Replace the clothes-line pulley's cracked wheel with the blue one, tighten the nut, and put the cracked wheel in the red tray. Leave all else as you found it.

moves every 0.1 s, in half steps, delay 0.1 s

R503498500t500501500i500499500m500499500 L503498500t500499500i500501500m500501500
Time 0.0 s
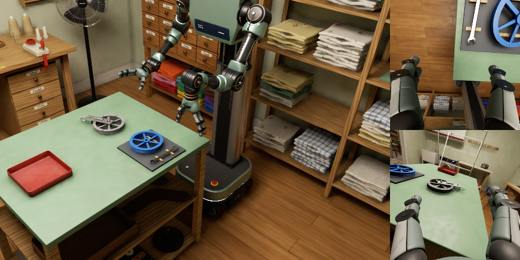C534 R420741724451507413416469544126t500425646i512574647m488574647e489691826 L505733603500600500425500566126t500575645i512426647m488426647e555701659

R504496495504498492500t500509500i500491500m500491500 L506502501495504504500t500491500i500509500m500509500
R505494484512494482500t500512500i500488500m500488500 L510506503488508511500t500488500i500512500m500512500
R506492481515494477500t500511500i500489500m500489500 L514506505485510513500t500489500i500511500m500511500
R505494484514498478500t500508499i500490499m500490499 L515500507487510512500t500492500i500511500m500511500
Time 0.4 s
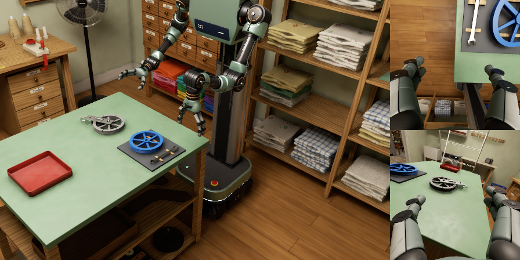C534 R420741722455516412412474541111t500435646i512563647m488563647e487690828 L506734603495600495428500569112t500565646i512436647m488436647e557702661

R506494488510504480500t500506500i500489500m500489500 L515498507488510511500t500493500i500511500m500511500
R505494486509506481500t500506500i500489500m500489500 L515500507489510508500t500494500i500511500m500511500
R507496485510504483500t500506500i500488500m500488500 L515500507489510508500t500494500i500511500m500511500
R508496484510502483500t500507500i500489500m500489500 L515498507489510508500t500494500i500511500m500511500
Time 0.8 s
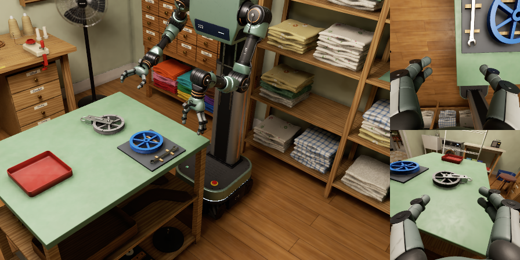C534 R421740719456529415410484541091t500443646i512551647m488551647e484687829 L508734605488598487433502574091t500557646i512449647m488449647e564707666

R508496484510504480500t500508500i500489500m500489500 L520498510489514508500t500493500i500511500m500511500
R504492482513520466500t500508500i500488500m500488500 L546502529485528506500t500492500i500511500m500511500
R502488479516538454500t500509500i500488500m500488500 L574508548481544501500t500491500i500512500m500512500
R505484479516550447500t500509500i500488500m500488500 L585514552478552496500t500491500i500512500m500512500
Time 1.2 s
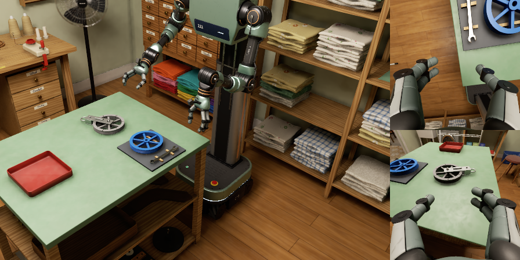C534 R422740716456544422413497548068t500452646i512537647m488537647e483688829 L514735609481596479445507583069t500548646i512462647m488462647e573710672

R510486483513550446500t500509500i500488500m500488500 L575516542479550495500t500491500i500512500m500512500
R511490487510550446500t500511500i500494500m500494500 L552514527485538496500t500490500i500511500m500511500
R511494487509554444500t500512500i500495500m500495500 L530508518486526498500t500489500i500506500m500506500
R512496486509554444500t500512500i500497500m500497500 L511500509t500488500i500504500m500504500
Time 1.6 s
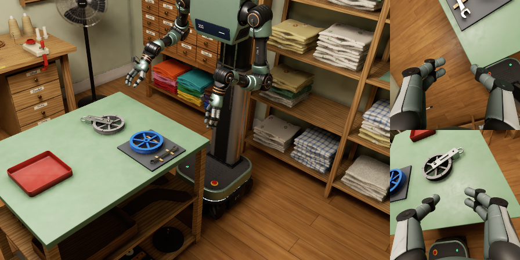C534 R423738713453568444439522577045t500464646i512526647m488526647e487698818 L528737616476593473474520594044t500537646i512475647m488475647e595712681

R514496485507552445500t500503499i500496499m500496499 L504498505497504500500
R513496483507550448500t500510497i500490497m500490497 Lt500493498i500506498m500506498
R510496483509548451500t500503499i500498499m500498499 Lt500496500i500501500m500501500
R507494485509540461500t500510498i500494499m500494499 Lt500493498i500504499m500504499
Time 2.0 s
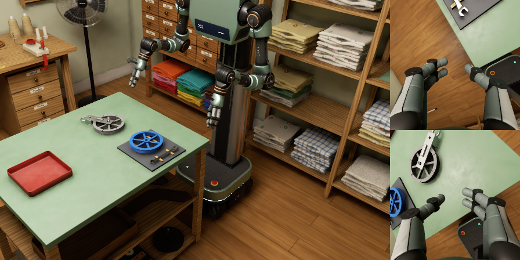C534 R426738709465586463482533593027t500474644i512519645m488519645e489709798 L528737617475593472477523595029t500526645i512480646m488480646e598712683

R506494488507530473500t500500501i500505501m500505501 Lt500488497i500507498m500507498
R504496495504516485500i500504501m500504501 Lt500499500i500498500m500498500
Li500496501m500496501
Rt500499501
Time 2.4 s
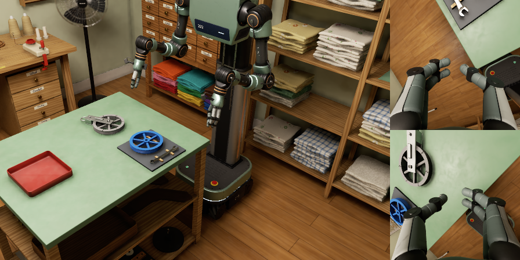C534 R427737707475593472505530595028t500477645i512521646m488521646e485712784 L528738617475593472477522595020t500519644i512482646m488482646e598712683

hold
hold
R501500502 L502500499
B504499505
B514497519
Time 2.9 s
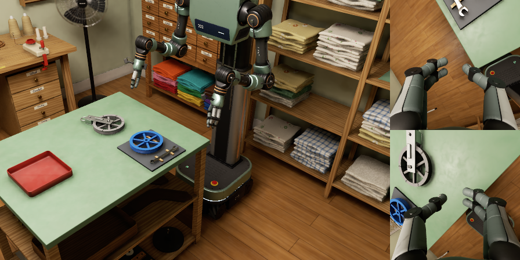C534 R427737707475593472505530595029t500476646i512522646m488522646e485712784 L528738617475593472477522595027t500523645i512478647m488478647e598712683

B527494538
B536493549
B537493550
B528494537
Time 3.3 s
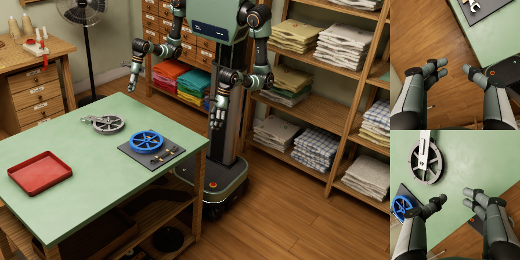C534 R424737691477592470496530595029t500476646i512522646m488522646e474712772 L533737610478593469469523592027t500523645i512478647m488478647e596712682

B514497520
hold
hold
hold
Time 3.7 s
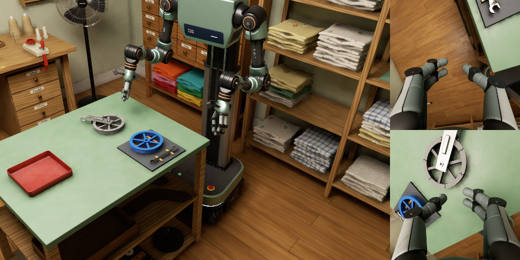C534 R421738676480593469490530595029t500476646i512522646m488522646e466712762 L535738603480593469462522590027t500523645i512478647m488478647e594712681

hold
hold
hold
hold
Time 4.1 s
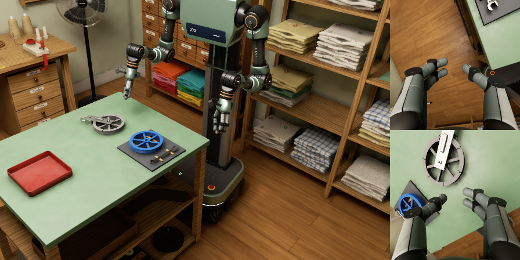C534 R422737677480593468490530595029t500476646i512522646m488522646e466712762 L536738604480593468462522590027t500523645i512478647m488478647e594712681

hold
hold
hold
R485502483505508494500
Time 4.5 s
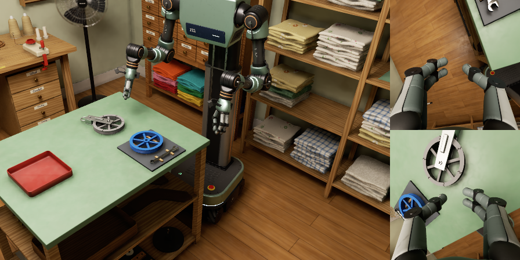C534 R422737677480593468490530595029t500476646i512522646m488522646e466712762 L536737604480593468462523590027t500523645i512478647m488478647e594712681

R467506465509518486500
R448514441516528478500
R436522428523536474500
R436526425524536475500
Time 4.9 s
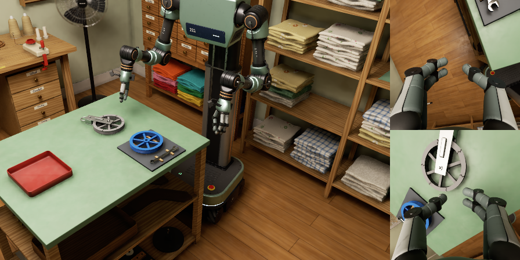C534 R415739671485596477503524597029t500476646i512522646m488522646e460711750 L536738604480593468462523590027t500523645i512478647m488478647e594712681

R443530435523534481500
R453530448518528484500
R463526460515522489500
R476518478510514493500
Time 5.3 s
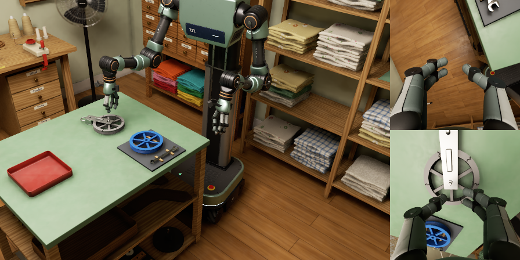C534 R403746657497600495529505596029t500476646i512522646m488522646e449703724 L536738604480593468462522590027t500523645i512478647m488478647e594712681

R490508490
hold
hold
hold
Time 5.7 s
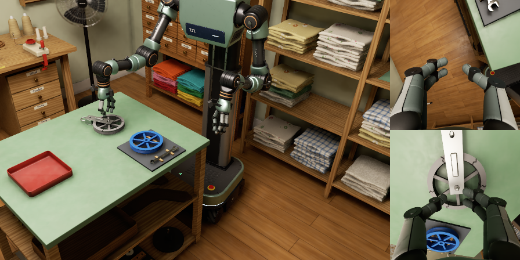C534 R400748653501600500535500594029t500476646i512522646m488522646e446699718 L536738604480593468462523590027t500523645i512478647m488478647e594712681

hold
hold
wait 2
R502496503
hold
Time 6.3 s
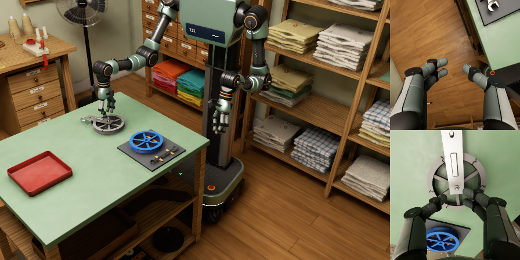C534 R400748653500600500535500594029t500476646i512522646m488522646e446699718 L536738604480593468462523590027t500523645i512478647m488478647e594712681

hold
hold
R501508504501502502500t500505500i500496501m500496501
R502520506
R502530506t500505500i500495500m500495500
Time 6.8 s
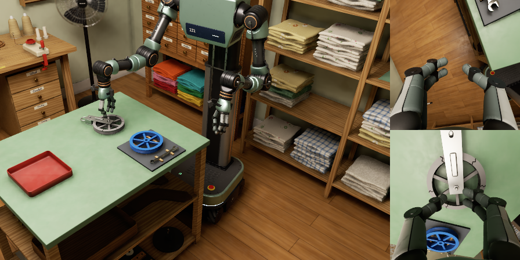C534 R400749654500600500535500594028t500477646i512522646m488522646e446699719 L536738604480593468462523590027t500523645i512478647m488478647e594712681

R501530504500502500500t500501500i500499500m500499500
R501524502t500507498i500494498m500494498
R501520502t500503500i500497500m500497500
R501514502t500507497i500494498m500494498
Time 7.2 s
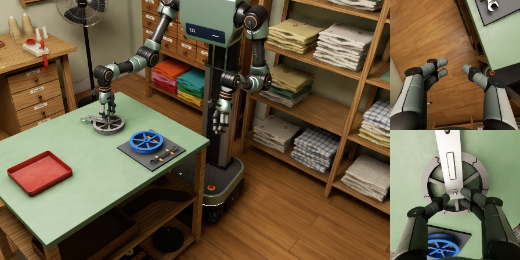C534 R401755654500600501536500593018t500482645i512518647m488518647e447700719 L536738604480593468462523590027t500523645i512478647m488478647e594712681

R501512502t500499501i500500501m500500501
hold
Ri500501501m500501501
hold
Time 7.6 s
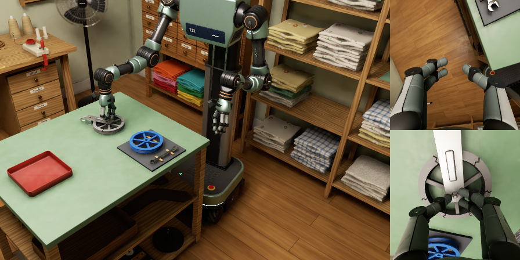C534 R401758654500600501536500593013t500485645i512515647m488515647e447700719 L536738604480593468462523590027t500523645i512478647m488478647e594712681

hold
R501500502
R501504502
R501506502
R501506502
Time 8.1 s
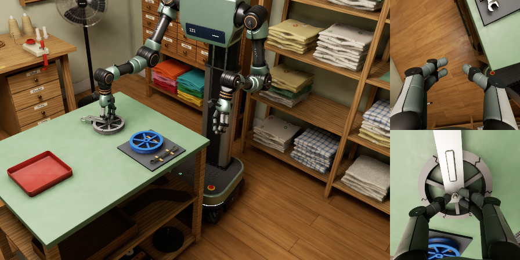C534 R401759654500600500536500593014t500484646i512515647m488515647e447700719 L536738604480593468462523590027t500523645i512478647m488478647e594712681

R501504502
R501498502
hold
hold
hold
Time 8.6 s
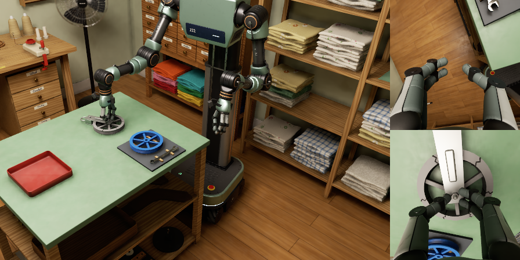C534 R401759654500600500536500593014t500484646i512515647m488515647e447700719 L536738604480593468462523590027t500523645i512478647m488478647e594712681

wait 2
Rt500502500i500497500m500497500
R501498502500498500500t500505500i500495500m500495500
R500498500500496500500t500505500i500495500m500495500
R500498500500494500500t500505500i500494500m500495500
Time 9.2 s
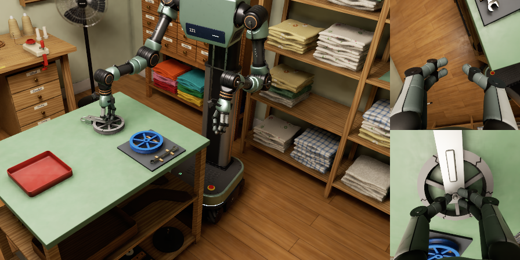C534 R401759654500600500535500594008t500487646i512512647m488512647e447700719 L536738604480593468462523590027t500523645i512478647m488478647e594712681

R501498502500486500500t500500499i500494500m500494500
R503498500500474500500t500499500i500497500m500494500
R503498500500440500500t500504499i500498499m500498499
R504500499500404500500t500508498i500496498m500497498
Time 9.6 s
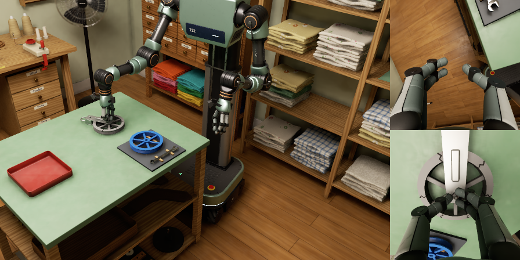C534 R401759654500600501521499598003t500487646i512508647m488507647e447700719 L536738604480593468462523590027t500523645i512478647m488478647e594712681

R503502500500388500500
R505502504500382500500t500506498i500495498m500497498
R505502506500382500500
R505502506500382500500m500498499
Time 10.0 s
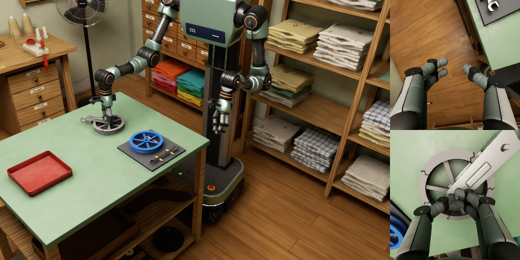C534 R401759654499600500445499583000t500492645i512508647m488505646e447700719 L536738604480593468462522590027t500523645i512478647m488478647e594712681

R505502506502382499500
R502502506502382499500
R502502506502380499500
R502502506500382500500
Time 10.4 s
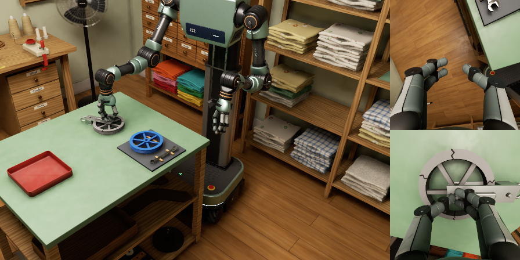C534 R401759654499600500401499515000t500492645i512507647m488505645e448700719 L536738604480593468462523590027t500523645i512478647m488478647e594712681

R502502506500382500500
R500502507502384499500
R499502506502382499500
R499502506502382499500
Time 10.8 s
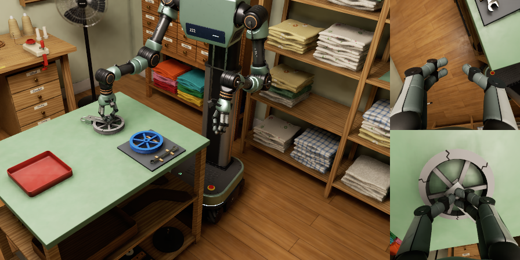C534 R401759655499600500423500436000t500492645i512508647m488506645e448701720 L536738604480593468462523590027t500523645i512478647m488478647e594712681

R499502506500384500500
R500502503500382500500
R500502503502382499500
R500502503502382499500
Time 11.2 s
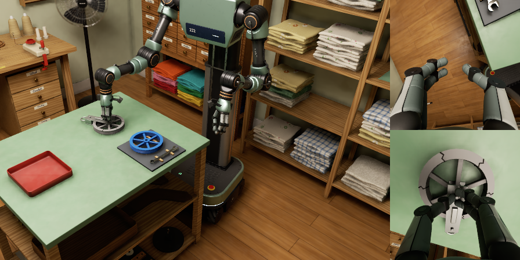C534 R401759655499600500496500400000t500492645i512507647m488505645e447701720 L536738604480593468462523590027t500523645i512478647m488478647e594712681

R500502503502382499500
R501502502502384499500
R501504502502382499500
R501504502500382500500
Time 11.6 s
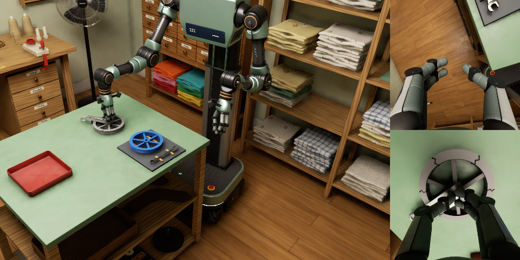C534 R400759655500600500571500430000t500492645i512507647m488505645e447700720 L536738604480593468462522590027t500523645i512478647m488478647e594712681

R501502502500380500500
R503504500503384500500
R503504500503382500500
R503504500502384499500
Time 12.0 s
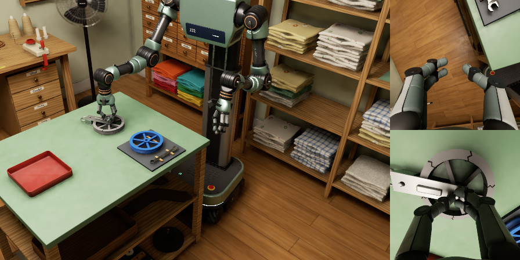C534 R400759654499600500600501507000t500492645i512507646m488505645e447700719 L536738604480593468462523590027t500523645i512478647m488478647e594712681

R503504500502384499500
R504504502500414500500
R502504503500462500500
hold
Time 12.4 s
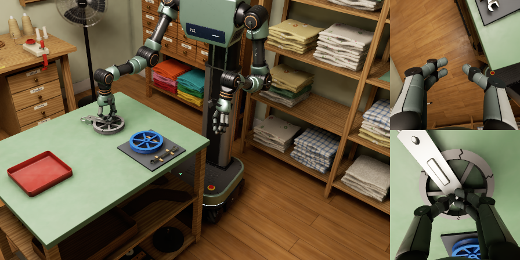C534 R400759654499600500573501568000t500492645i512507646m488505645e447700719 L536738604480593468462523590027t500523645i512478647m488478647e594712681

hold
R502502503
R504500505500506500500t500502499i500498499m500501500
R504498505500516500500t500498500i500502500m500504501
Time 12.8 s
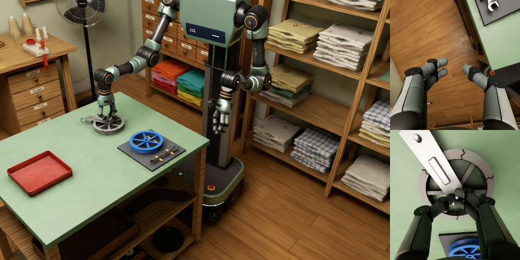C534 R400759654499600500573500569000t500492645i512507646m488505645e447700719 L536738604480593468462522590027t500523645i512478647m488478647e594712681

R504498505500530500500t500494500i500506500m500508501
R504498505500564500500t500493500i500508500m500509501
R501498504500598500500t500494501m500506501
R501496504500616500500
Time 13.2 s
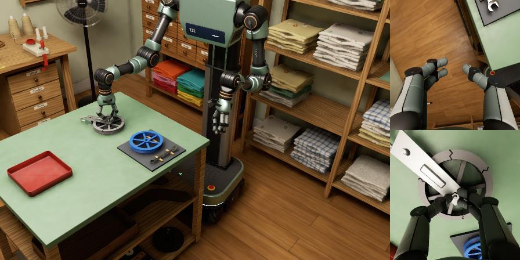C534 R401759655499600500591500542010t500486645i512513646m488513646e447700719 L536738604480593468462522590027t500523645i512478647m488478647e594712681

R500496503500618500500t500499500
R501498504500618500500
R501498504498618501500
R502498503498620501500
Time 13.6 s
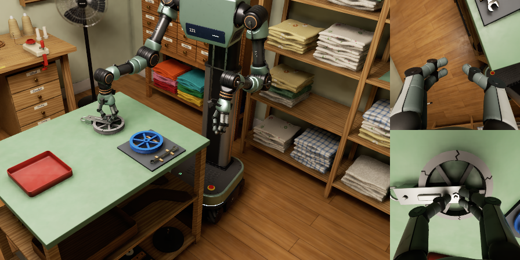C534 R400758655500600501592501460013t500484645i512515646m488514647e447700719 L536738604480593468462523590027t500523645i512478647m488478647e594712681

R502498503498618501500
R504498502500620500500
R504498502500620500500
R503498500500620500500
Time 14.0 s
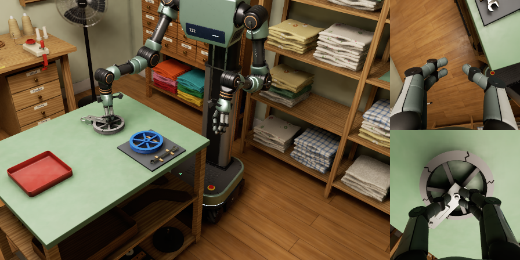C534 R401758655499600501531501405013t500484645i512515646m488514647e447700720 L536738604480593468462523590027t500523645i512478647m488478647e594712681

R501498502498620501500
R503498500498620501500
R503498500498620501500
R503498500497620500500
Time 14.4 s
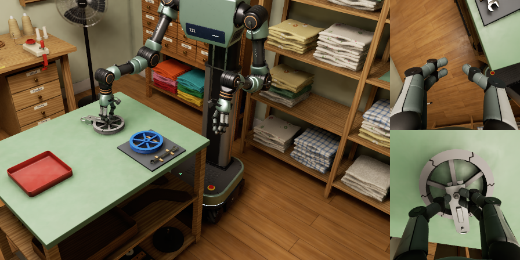C534 R401758655499600501449500414013t500484645i512515646m488514647e448701720 L536738604480593468462523590027t500523645i512478647m488478647e594712681

R503498500498618501500
R501498502500618500500
R502498499500620500500
R500498500500618500500
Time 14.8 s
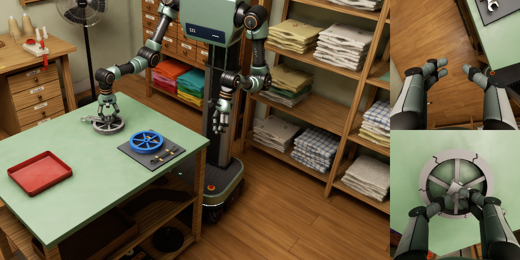C534 R401758655500600500402500482013t500484645i512515646m488514647e448701720 L536738604480593468462523590027t500523645i512478647m488478647e594712681

R500498500498616501500
R500498500498620501500
R500498500498620501500
R500500500500620500500
